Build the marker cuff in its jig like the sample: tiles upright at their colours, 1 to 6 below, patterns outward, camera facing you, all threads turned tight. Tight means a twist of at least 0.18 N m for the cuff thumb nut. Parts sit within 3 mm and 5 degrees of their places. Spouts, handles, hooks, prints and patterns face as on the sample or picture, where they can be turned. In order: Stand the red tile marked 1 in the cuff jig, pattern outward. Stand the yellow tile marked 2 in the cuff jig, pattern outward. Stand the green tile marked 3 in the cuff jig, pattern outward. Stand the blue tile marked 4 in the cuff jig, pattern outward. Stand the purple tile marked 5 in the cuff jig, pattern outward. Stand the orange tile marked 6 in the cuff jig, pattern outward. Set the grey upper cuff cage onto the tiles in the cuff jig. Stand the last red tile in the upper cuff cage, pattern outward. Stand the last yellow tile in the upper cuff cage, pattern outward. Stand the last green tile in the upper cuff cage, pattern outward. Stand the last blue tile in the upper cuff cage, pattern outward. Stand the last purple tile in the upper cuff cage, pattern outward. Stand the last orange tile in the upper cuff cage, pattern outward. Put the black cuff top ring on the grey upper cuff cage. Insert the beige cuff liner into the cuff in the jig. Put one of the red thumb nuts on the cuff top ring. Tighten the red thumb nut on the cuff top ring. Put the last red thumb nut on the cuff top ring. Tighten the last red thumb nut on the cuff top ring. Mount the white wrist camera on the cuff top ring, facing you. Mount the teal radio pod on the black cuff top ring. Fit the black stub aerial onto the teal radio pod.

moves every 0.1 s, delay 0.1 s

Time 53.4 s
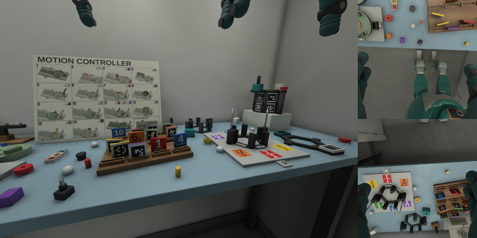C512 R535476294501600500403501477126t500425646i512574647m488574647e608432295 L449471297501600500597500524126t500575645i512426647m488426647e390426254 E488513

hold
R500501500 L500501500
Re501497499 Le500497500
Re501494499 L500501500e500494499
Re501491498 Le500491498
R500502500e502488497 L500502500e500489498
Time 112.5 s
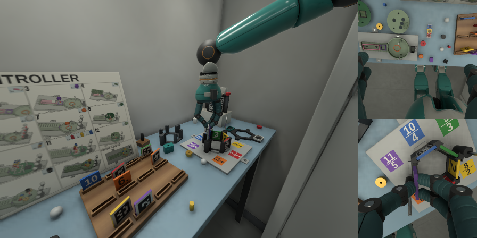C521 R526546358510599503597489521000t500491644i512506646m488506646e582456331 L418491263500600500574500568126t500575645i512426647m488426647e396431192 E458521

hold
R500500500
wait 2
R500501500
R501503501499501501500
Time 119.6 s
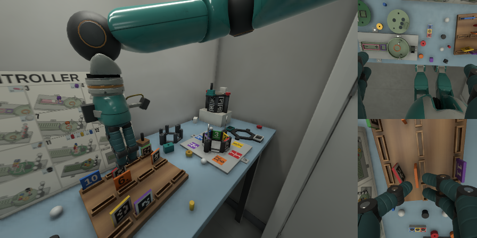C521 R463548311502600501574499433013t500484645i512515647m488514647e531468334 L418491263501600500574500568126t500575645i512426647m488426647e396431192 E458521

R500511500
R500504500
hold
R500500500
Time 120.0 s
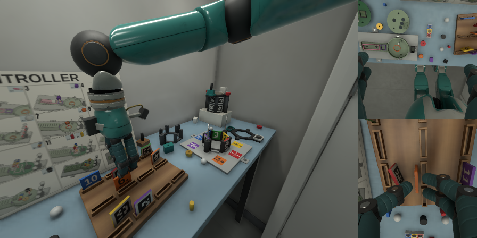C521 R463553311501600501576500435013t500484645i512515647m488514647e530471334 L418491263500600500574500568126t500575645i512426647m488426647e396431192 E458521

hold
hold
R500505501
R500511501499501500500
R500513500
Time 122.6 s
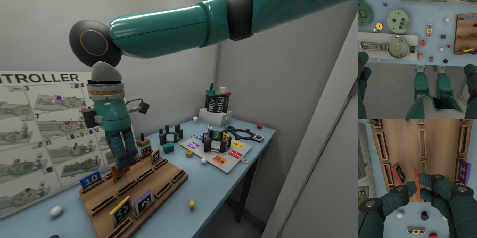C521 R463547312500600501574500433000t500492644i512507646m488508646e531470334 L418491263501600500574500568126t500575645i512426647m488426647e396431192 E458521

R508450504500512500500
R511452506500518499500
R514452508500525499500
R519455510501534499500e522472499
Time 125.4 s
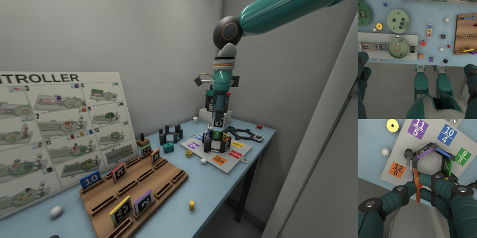C521 R532538350505600507528491596000t500492644i512507646m488508646e594449323 L418491263500600500574500568126t500575645i512426647m488426647e396431192 E458521

R501523500500501500500
R500511500
R499504500t500528482m500475486
hold
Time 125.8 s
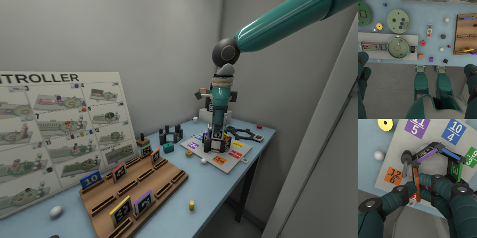C521 R532547350505600507530491595000t500492644i512507646m488508646e592453326 L418491263500600500574500568126t500575645i512426647m488426647e396431192 E458521

hold
hold
R500500500500501500500
R500502501
R500505501500501499500
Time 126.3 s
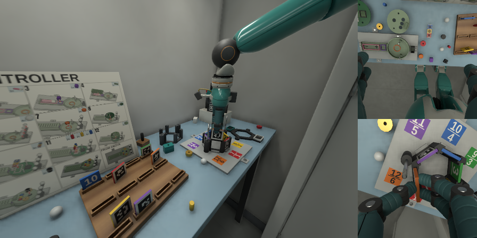C521 R532547351505600507531491595000t500492644i512507646m488508646e591453326 L418491263501600500574500568126t500575645i512426647m488426647e396431192 E458521

R500505500
R500505500
R500505500
R500505500
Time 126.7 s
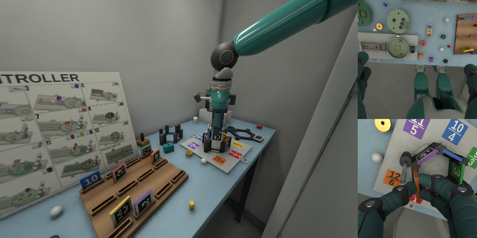C521 R532549351506600507532491594000t500492644i512507646m488508646e590454326 L418491263501600500574500568126t500575645i512426647m488426647e396431192 E458521

R500505500
R500505500
R500505500
R500505500
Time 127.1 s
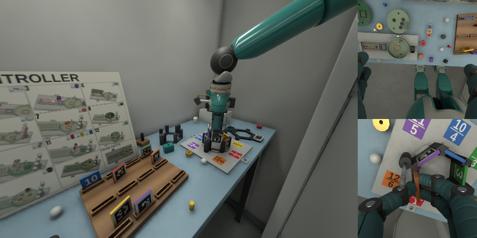C521 R532551351506600507531491595000t500492644i512507646m488508646e590454327 L418491263501600500574500568126t500575645i512426647m488426647e396431192 E458521

R500505500
R500505500e498498501
R500505500
R500504501
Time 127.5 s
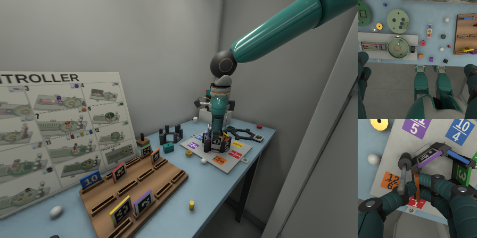C521 R532554351506600507531491594000t500492644i512507646m488508646e589455328 L418491263501600500574500568126t500575645i512426647m488426647e396431192 E458521

R500505501
R500504500
hold
hold
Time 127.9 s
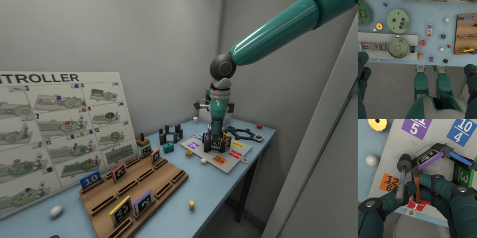C521 R532555351506600507531491595000t500492644i512507646m488508646e588455328 L418491263501600500574500568126t500575645i512426647m488426647e396431192 E458521

Rt500522488i500480490m500480490
Rt500508496i500493497m500493497
Rt500499500i500501500m500501500
Rt500498500i500502500m500502500
Rt500497500i500503500m500503500
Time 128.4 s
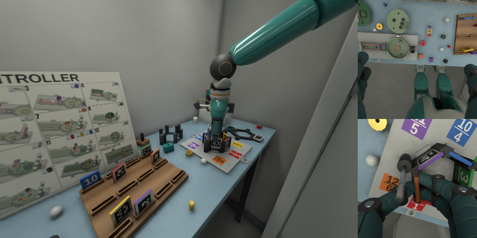C521 R532555351506600507531491595002t500490645i512509647m488509647e588455328 L418491263501600500574500568126t500575645i512426647m488426647e396431192 E458521

Ri500503500m500503500
Rt500498500
Ri500503500m500503500
Rt500498500
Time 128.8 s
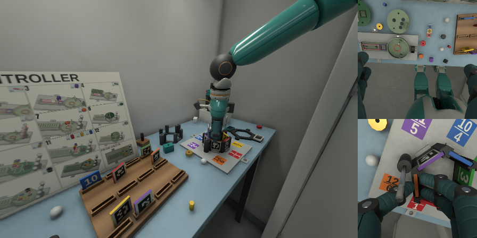C521 R532555351506600507531491595009t500487645i512513647m488513646e588455328 L418491263501600500574500568126t500575645i512426647m488426647e396431192 E458521

Ri500502500
Rt500498501
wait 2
R500490500t500492500i500509500m500509500
R499478501t500483500i500517500m500517500
R497466502500498500500t500476500i500524500m500524500
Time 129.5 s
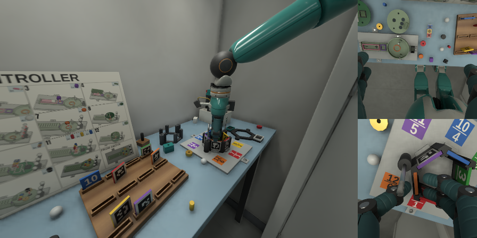C521 R532552351506600508531491594020t500480646i512518647m488518647e588455328 L418491263501600500574500568126t500575645i512426647m488426647e396431192 E458521

R494457504500496500500t500474500i500527500m500527500
R486455509499492500500t500473500i500528500m500528500
R478458514498488500500t500475500i500528500m500528500
R468467519498484499500t500480499i500521499m500521499
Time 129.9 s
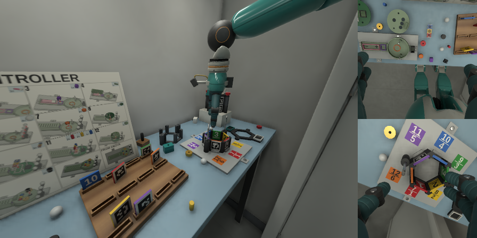C521 R527534354505600507523492597084t500449646i512550647m488550647e591450325 L418491263500600500574500568126t500575645i512426647m488426647e395431192 E458521

R462477524498480499500t500487499m500512499e465497515
R458488526497478500500t500494499e458499516
R457496527497477501500
R457507527498477501500
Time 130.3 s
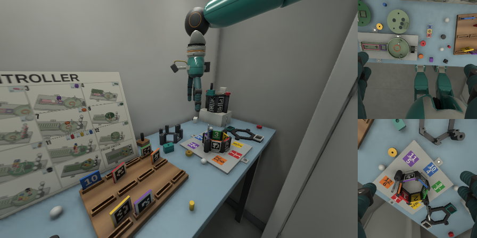C521 R510525364504600503492497600116t500433645i512566646m488566647e577449331 L418491263500600500574500568126t500575645i512426647m488426647e396431192 E458521

R459515527499479501500
R465527523499482501500
R472536519499485501500
R481543513500489501500
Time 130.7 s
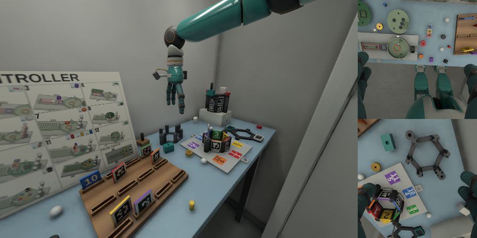C521 R493534375502600500463500593116t500432645i512566646m488566647e556456336 L418491263500600500574500568126t500575645i512426647m488426647e396431192 E458521

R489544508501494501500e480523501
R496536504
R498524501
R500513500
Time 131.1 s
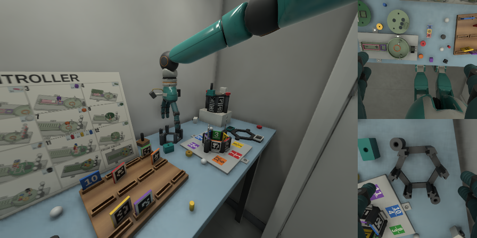C521 R489551378502600501456500590117t500432645i512566646m488566647e546467337 L418491263500600500574500568126t500575645i512426647m488426647e396431192 E458521

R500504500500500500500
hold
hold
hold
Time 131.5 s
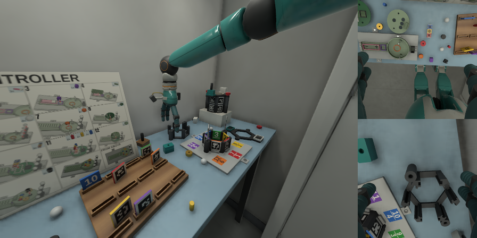C521 R489553378502600501455500590117t500432645i512566646m488566647e545469337 L418491263500600500574500568126t500575645i512426647m488426647e396431192 E458521

hold
hold
R500491500
R501480500500499500500
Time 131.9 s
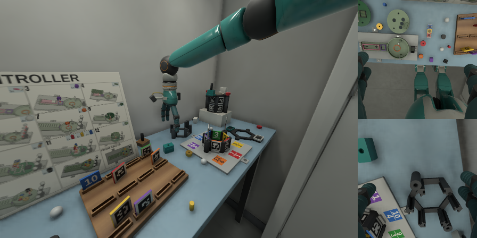C521 R489553378502600501455500590117t500432645i512566646m488566647e546469337 L418491263501600500574500568126t500575645i512426647m488426647e396431192 E458521

R502468501500497500500
R502461502500494500500
R505456505500488500500e506478498
R508457509500481500500e506479498
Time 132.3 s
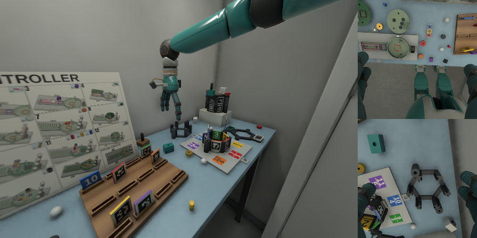C521 R490538379501600501449500586117t500432645i512566646m488566647e548463337 L418491263501600500574500568126t500575645i512426647m488426647e396431192 E458521

R512465514500470500500
R516480518500461499500
R517497521501457500500
R517517519500458500500
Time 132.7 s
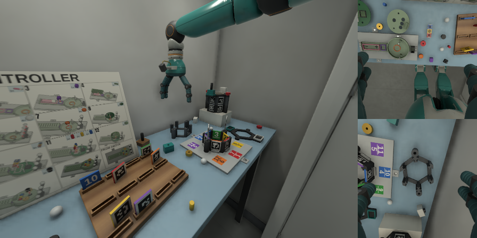C521 R495525385501600501415501552117t500432645i512566646m488566647e551457336 L418491263501600500574500568126t500575645i512426647m488426647e396431192 E458521

R513533515500467499500
R508542511501477500500e495520502
R504544506501487500500e494520501
R502541503500494500500e493521500
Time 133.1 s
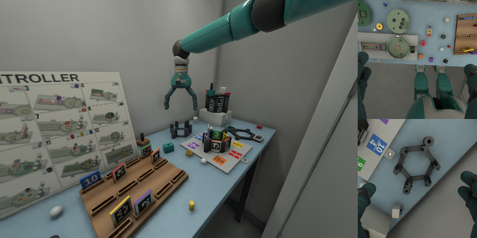C521 R501540391501600501400501510117t500432645i512566646m488566647e550465337 L418491263500600500574500568126t500575645i512426647m488426647e396431192 E458521

R501533501500497500500
R500522500
R500510501
hold
